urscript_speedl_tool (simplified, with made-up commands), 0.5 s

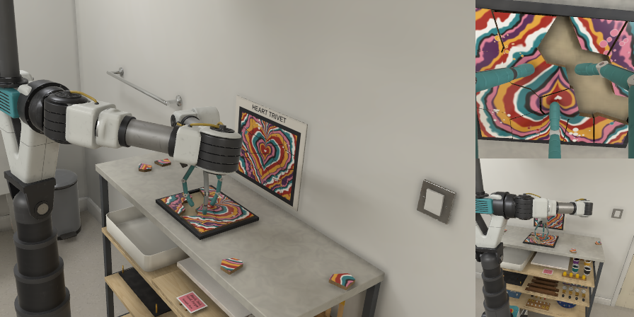R -69 761 1420, 0 100 0, -19 0 98, 62, tips 0 -37 200, 32 19 200, -32 19 200. Base. Camera 792, 2 38 92, 100 -6 0

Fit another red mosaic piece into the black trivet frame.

speedl(in_tool([0.049, 0.105, -0.026, 0.00, 0.00, 0.16]), a=5)
rq_move(165)
set_thumb([0.000, 0.000, 0.000])
set_index([0.000, 0.000, 0.000])
set_middle([0.000, 0.000, 0.000])
set_base([0.000, 0.000, 0.000])
